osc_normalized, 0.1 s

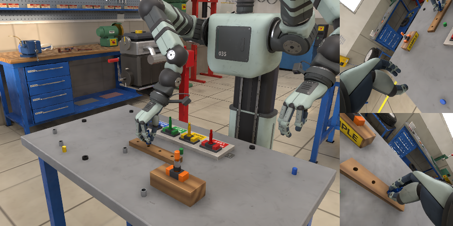R 530 -42 41, -1 0 -100, 98 -18 -1, 2, tips 13 31 104, 21 44 106, 5 47 105, -8 34 54. L 434 350 154, -1 0 -100, -97 26 1, 34, tips 13 -16 104, 20 -62 105, 5 -63 105, -9 -34 55. Base. Camera 1074 538 411, -70 -63 -34, -67 74 0

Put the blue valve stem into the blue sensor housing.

[-0.060, -0.050, 0.056, -0.005, -0.005, -0.069, 1.00, 0.000, 0.000, 0.000, 0.000, 0.000, 0.000, 0.000, 0.000, 0.000, 0.000, 0.000, 0.000, 0.000, 0.000, 0.000, 0.000, 0.000, 0.000, 0.16, 0.000, 0.000, 0.000, 0.000, 0.000, 0.000, 0.000, 0.000, 0.000, 0.000, 0.000, 0.000, 0.000, 0.000, 0.000]
